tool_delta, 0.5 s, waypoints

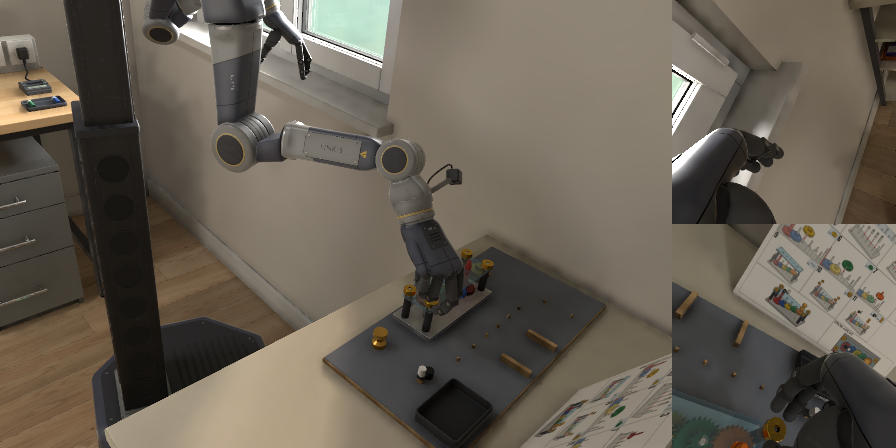R 207 579 722, 0 100 0, 55 1 -84, 24, tips 15 27 124, 24 66 125, 6 66 125, -10 41 64, -21 39 58. L -107 419 1399, -17 98 -1, -98 -17 -7, 96, tips 15 12 123, 21 -106 124, 4 -106 125, -13 -107 122, -28 -104 102. Base. Camera 671, 4 53 85, 100 -8 0

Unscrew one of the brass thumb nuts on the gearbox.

R501498502500500508477t501517496i499493499m500493498r500500498l501500498 L500500500 B500500500
